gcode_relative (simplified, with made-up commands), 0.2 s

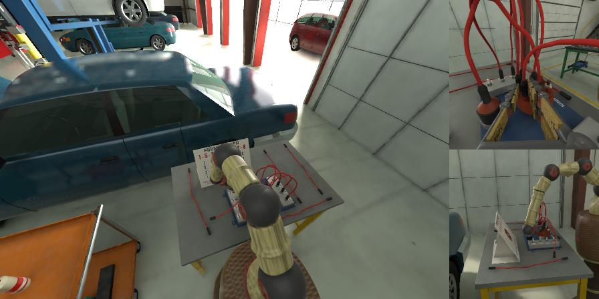R 467 -195 115, -45 -85 -26, -88 47 -1, 24. Base. Camera 58 165 1010, 66 -23 -72, -32 -95 0

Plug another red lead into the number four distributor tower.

G91 G1 X4.1 Y8.0 Z2.0 A0.0 B0.0 C0.0 S25.0
